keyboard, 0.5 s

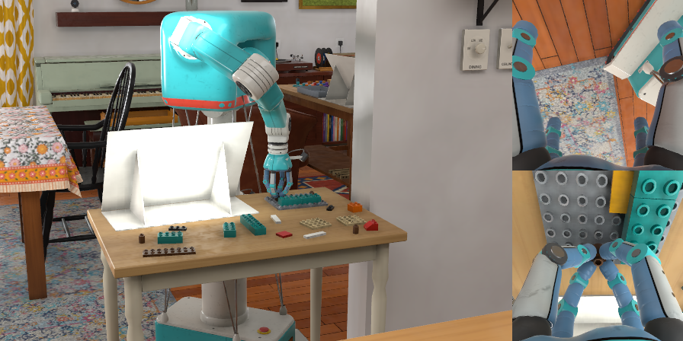R 64 565 2090, 0 100 1, -40 1 -92, 10, tips 0 -11 122, 12 0 122, 0 12 122, -11 0 123. L -97 862 2735, 5 100 -6, 80 -8 -59, 126, tips 0 73 123, 73 0 123, 0 -73 123, -73 0 123. Base. Camera 1339, 0 23 97, 100 0 0

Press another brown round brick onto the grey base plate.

R> f1 e2 x10
